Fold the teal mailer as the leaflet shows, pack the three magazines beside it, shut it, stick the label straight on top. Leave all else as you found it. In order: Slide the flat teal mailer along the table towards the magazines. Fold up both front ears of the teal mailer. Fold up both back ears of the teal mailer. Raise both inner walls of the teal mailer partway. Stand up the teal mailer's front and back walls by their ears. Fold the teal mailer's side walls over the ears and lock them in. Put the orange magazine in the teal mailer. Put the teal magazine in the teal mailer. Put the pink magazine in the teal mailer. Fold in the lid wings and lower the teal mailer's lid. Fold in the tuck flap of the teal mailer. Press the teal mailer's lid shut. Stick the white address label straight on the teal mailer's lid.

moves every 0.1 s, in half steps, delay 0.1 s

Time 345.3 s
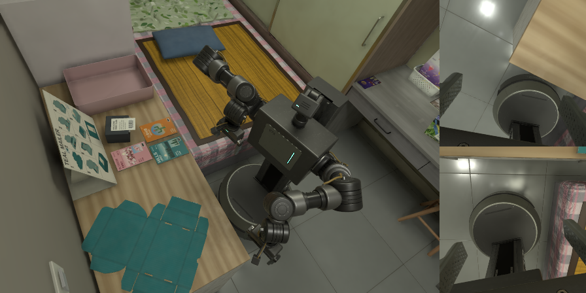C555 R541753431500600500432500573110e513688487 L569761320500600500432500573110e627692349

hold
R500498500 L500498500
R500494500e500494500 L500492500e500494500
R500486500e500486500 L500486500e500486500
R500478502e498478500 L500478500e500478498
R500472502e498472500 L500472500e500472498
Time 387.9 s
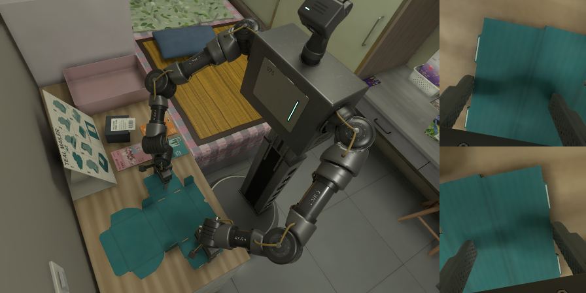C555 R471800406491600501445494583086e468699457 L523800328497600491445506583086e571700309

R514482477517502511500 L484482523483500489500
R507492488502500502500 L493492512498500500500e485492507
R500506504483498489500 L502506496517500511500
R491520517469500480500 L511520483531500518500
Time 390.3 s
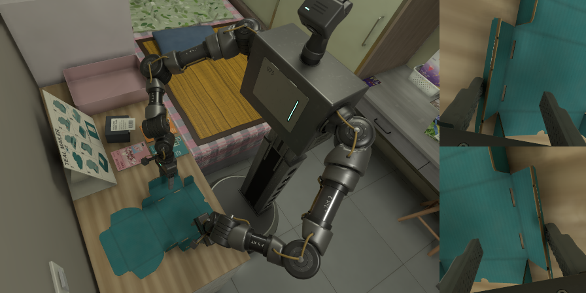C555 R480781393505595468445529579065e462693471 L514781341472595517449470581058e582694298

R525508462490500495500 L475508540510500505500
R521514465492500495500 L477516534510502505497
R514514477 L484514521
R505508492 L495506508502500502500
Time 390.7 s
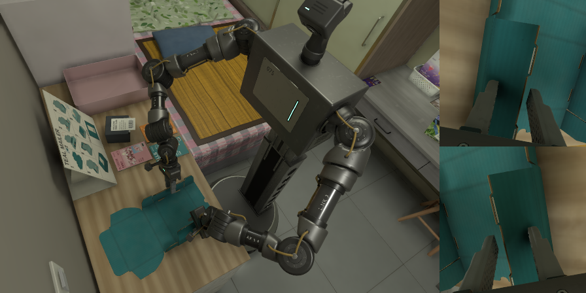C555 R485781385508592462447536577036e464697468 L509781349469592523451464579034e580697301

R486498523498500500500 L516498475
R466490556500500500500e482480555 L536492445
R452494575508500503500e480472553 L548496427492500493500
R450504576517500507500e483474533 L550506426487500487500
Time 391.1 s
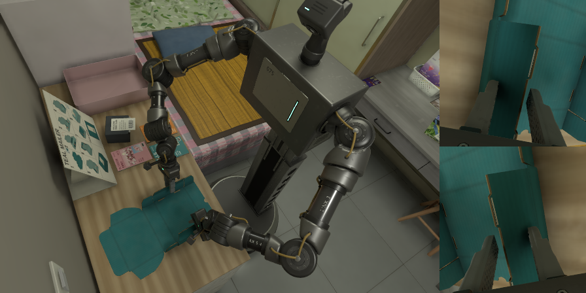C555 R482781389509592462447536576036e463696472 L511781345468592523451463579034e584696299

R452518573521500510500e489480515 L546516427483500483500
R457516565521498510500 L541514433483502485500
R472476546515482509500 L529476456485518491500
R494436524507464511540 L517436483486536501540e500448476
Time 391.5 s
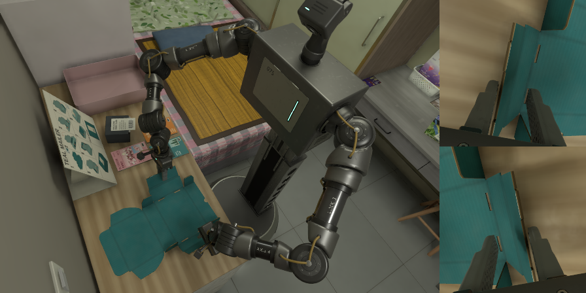C555 R472783404503597474445523580036e460691477 L521783331477596514448476582034e587692295

R517440509503450510540 L497440512489548509540e489456485
R534472507507442509540 L486474529491552511540
R540494501510438507530 L477500538493554514540
R540498497510438507500 L471502538493554515540
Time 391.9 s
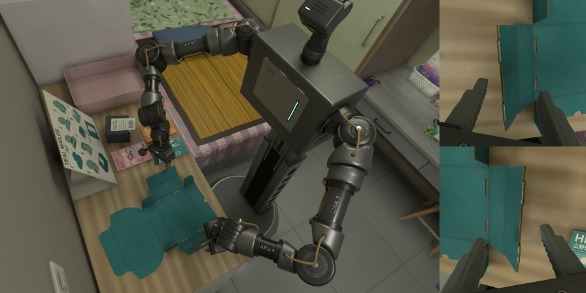C555 R474774407504598480421515559068e457684476 L522774331478597512476482595064e586685292

R544500497510440507500 L473502536493554514530
R548500498509440509500 L475500536493554514500
R550498498507442509500e504486446 L475500538495552516500
R552498498508440507500e508490442 L475500538495552516500
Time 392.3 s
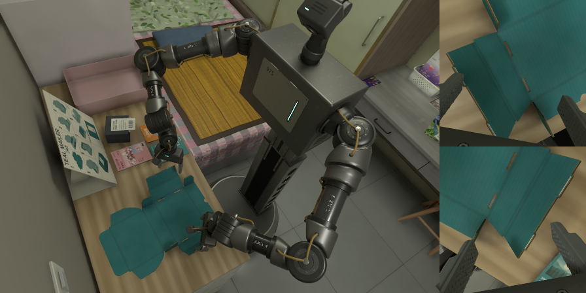C555 R483774407505599488403508521084e458682467 L516775338474595517515487598108e582686294

R554504496510440507500e513496439 L475500538493554515500
R555512494509440509500 L473500538493554515500
R549524492509440509500 L475502536493554514500e469492514
R541538491510442507500 L475502538493554515500e467492516
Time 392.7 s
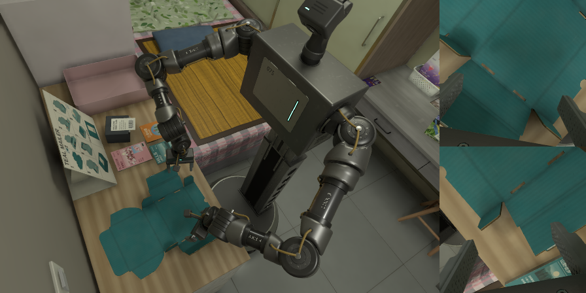C555 R494775406503600496402502479084e461681455 L511775346471593523551495586108e577686297

R531558490508454507500 L475500538493552515500
R519572489504466504500 L475504538493550514500
R509574491502482502500 L468530546497532508500
R502566496 L464558555504514500500
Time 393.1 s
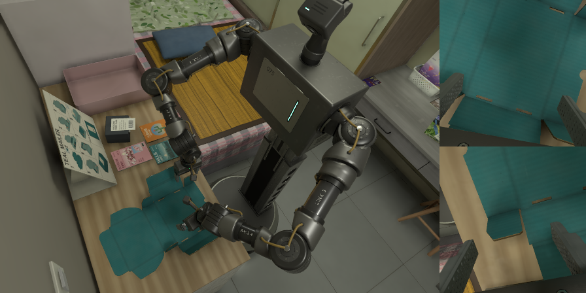C555 R501786404499600501415500447084e467688445 L506775354471591529579506561108e570685300

R500540498 L461574561506502496500
L461574561504500496500
L463574561504500498500
L466566556504500498500
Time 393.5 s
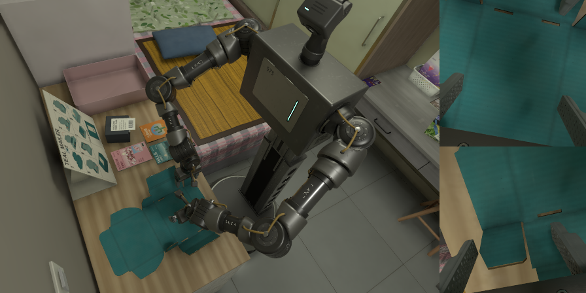C555 R501795403499600502416500445084e470693444 L497789365474591533583503556108e561695313

L473554544504500498500
L479538533
L491520515
L496506506
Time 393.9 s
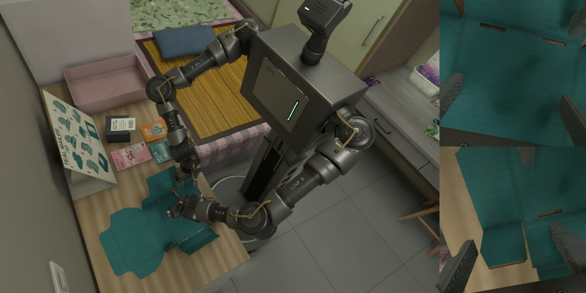C555 R501794404499600501416500445084e470693444 L492800375476590536583500555108e555703327

R502500500
hold
hold
R500500502500498500500 L502508500502500500500e498498502
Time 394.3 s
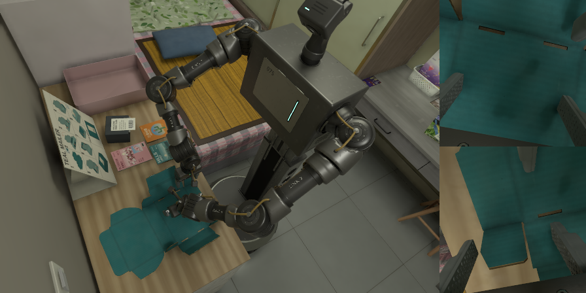C555 R501795403499600501416500445084e470693444 L491801375475590536583501555108e554703328

R498498502 L504516502
R496498498 L504522500
R492498495 L502522502
R485490491 L504524500
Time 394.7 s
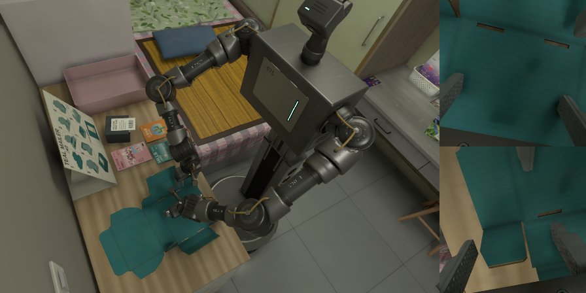C555 R501794404499600501417500445084e470693445 L491803376475590537583500555108e554703329

R475482486
R471482482
R471484482e493476489
R469488480
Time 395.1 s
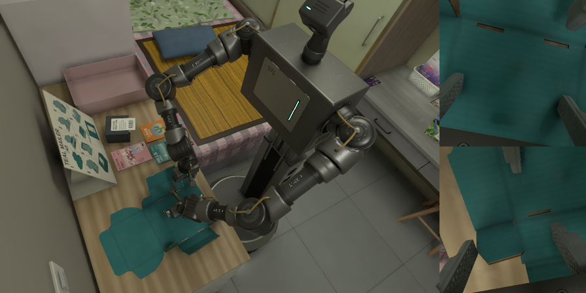C555 R498791402499600502417500444085e469691444 L491803376475589537583500555108e554703329

R464490477
R462494475
R460496475
R460500475
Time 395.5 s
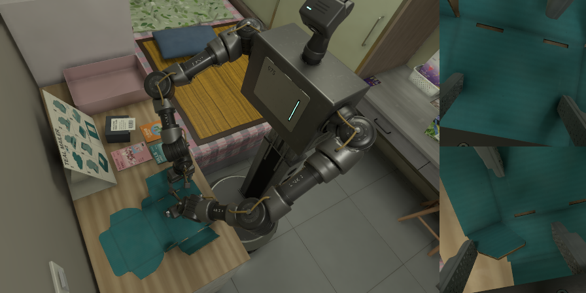C555 R493789398500600502417501445085e468687442 L491803375475589537583500556108e554704329

R458506475
R460512475
R462518477
R467522479
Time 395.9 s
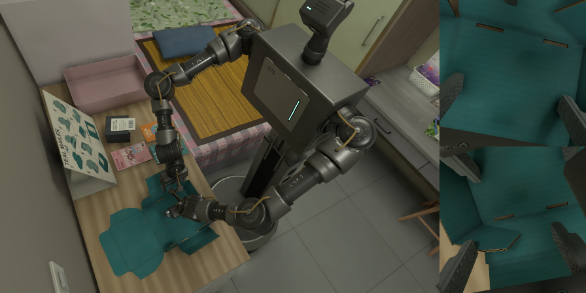C555 R486788394500600502417501445084e469686440 L491803375475589537583500556108e554704329

R473524484
R481524489
R486516493
R488480493496500506500
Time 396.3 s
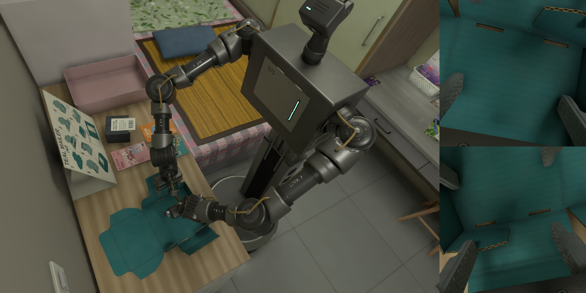C555 R481791390500600502417501445084e471687437 L491803375475589537583500556108e554704329

R481448489493500512500
R458440473491500513500
R437460463491500511500e491466491
R419486452491500509500e504480480
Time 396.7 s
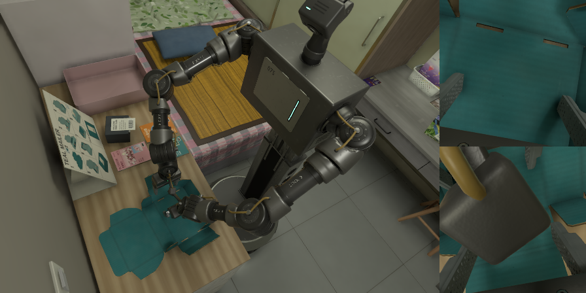C555 R477783388494600499417494445084e468682438 L491803375475589537583500556108e554704329

R418508450491498509500e512494475
R441544461491498509500
R464570475491500511500
R489578491493500510500
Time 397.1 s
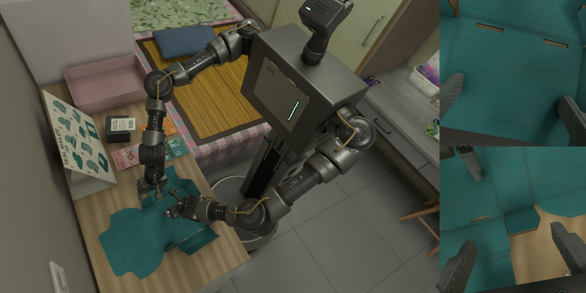C555 R463784378488599492418485445084e470681434 L491803375475589537583500556108e554704329

R500564496495500508500
R502540500
R500516498498500502500
hold
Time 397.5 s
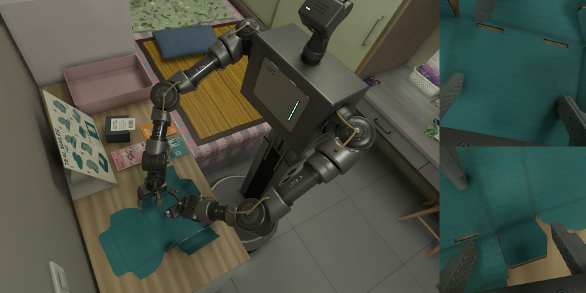C555 R462796377482598489419479445084e475690433 L491803375475589537583500556108e554704329

R498502500
hold
R500502500
R504502502500500498500
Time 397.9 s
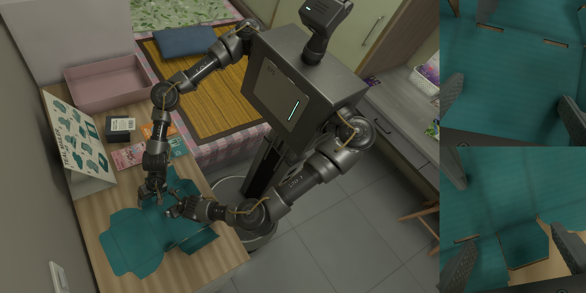C555 R462796377482598489419479445084e475690433 L491803375475589537583500556108e554704329

R512498507
R517488511500498498500
R521482516
R523484518
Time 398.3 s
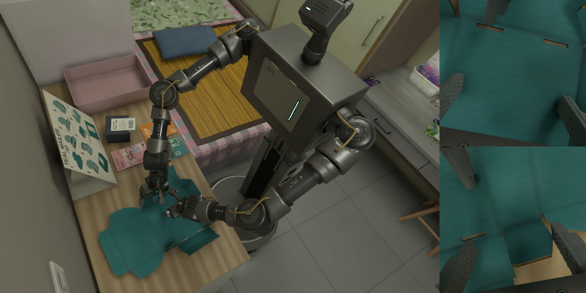C555 R464795378483598488419479445084e473689435 L491803375475589537583500556108e554704329

R525490518
R527492518
R529496520502500498493
R529498520
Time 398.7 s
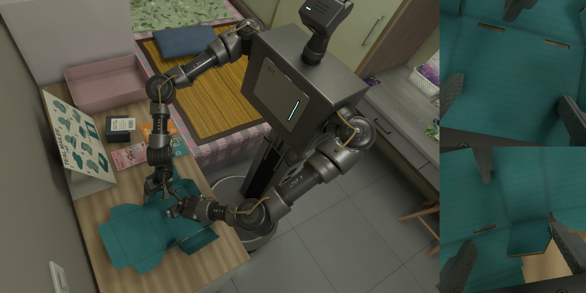C555 R468791381482598488419478445085e470687439 L492803376475589538584500555108e554704329

R529502518502500496485e495498508
R529506520e495498510
R525512520502500496491e500506506 L502518500
R521514516 L502510500
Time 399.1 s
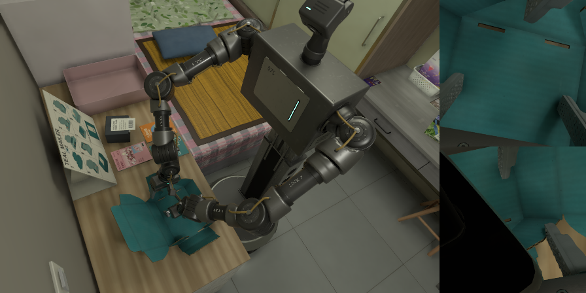C555 R474790385482597487419478445071e469686441 L492803376475589538584500555108e554704329

R513518511504500494477 L514486497492498495476
R506518506505500490500 L535448491485498489500
R502518502507500488471 L554424480479500486500
R496518500507500488500 L571428463477500486500
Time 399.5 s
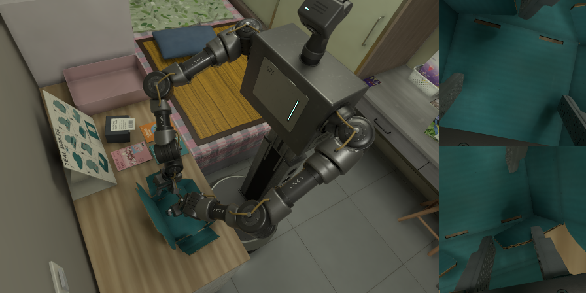C555 R476790387483598488419480445040e468687442 L495799375478592533583500556106e554701326

R494516498507500490490 L582446452477500484500e510448449
R494514498 L585454442477500484500
R496514498 L583462434475500482500
L580472426475500482500
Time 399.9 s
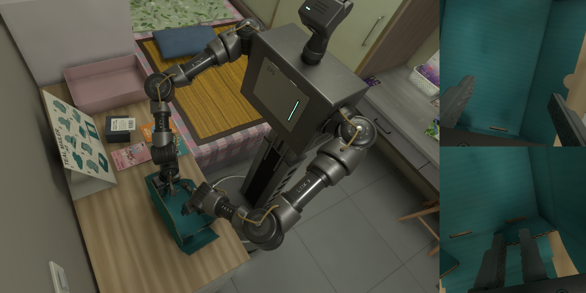C555 R476791386488599492418486444016e469687440 L511786367488598518583500556084e557690315

L563494431477500484500
L540524445481500487500
L519532467489500491500
L505520486494500496500
